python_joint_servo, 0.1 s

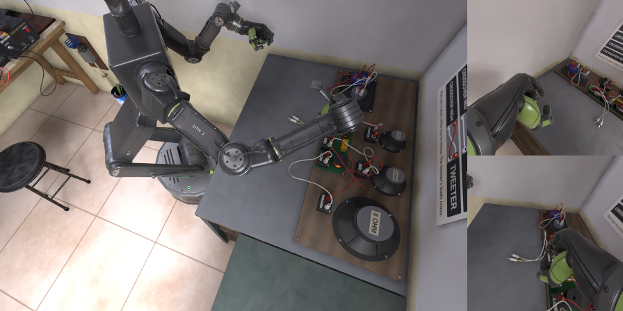R joints 67 63 -47 69 106 -80 -16, 526 -392 154, -18 36 -91, 90 43 0, 11, tips 18 28 107, 18 65 107, 7 44 74, -10 40 66, -22 39 59. L joints 29 11 -25 124 23 -82 74, 491 3 144, 18 -77 -61, -97 -25 2, 10, tips 17 -29 107, 18 -65 108, 6 -43 74, -10 -40 66, -22 -39 59. Torso joints 301. Base. Camera 134 -775 807, 8 46 -88, 94 -33 -9
right.servo_j([1.171, 1.106, -0.821, 1.208, 1.853, -1.402, -0.280])
right.gripper.move(0.011)
right.move_thumb(0.018, 0.028, 0.107)
right.move_index(0.018, 0.065, 0.107)
right.move_middle(0.007, 0.044, 0.074)
right.move_ring(-0.010, 0.040, 0.066)
right.move_little(-0.022, 0.039, 0.059)
left.servo_j([0.504, 0.184, -0.428, 2.157, 0.400, -1.439, 1.300])
left.gripper.move(0.010)
left.move_thumb(0.017, -0.029, 0.107)
left.move_index(0.018, -0.065, 0.108)
left.move_middle(0.006, -0.043, 0.074)
left.move_ring(-0.010, -0.040, 0.066)
left.move_little(-0.022, -0.039, 0.059)
torso.move(0.301)
base.move(0.000, 0.000, 0.000)

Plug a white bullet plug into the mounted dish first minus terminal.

right.servo_j([1.136, 1.105, -0.821, 1.236, 1.852, -1.364, -0.272])
right.move_thumb(0.017, 0.028, 0.107)
right.move_middle(0.007, 0.044, 0.073)
right.move_little(-0.021, 0.039, 0.059)
left.move_middle(0.006, -0.044, 0.074)
left.move_little(-0.021, -0.039, 0.059)
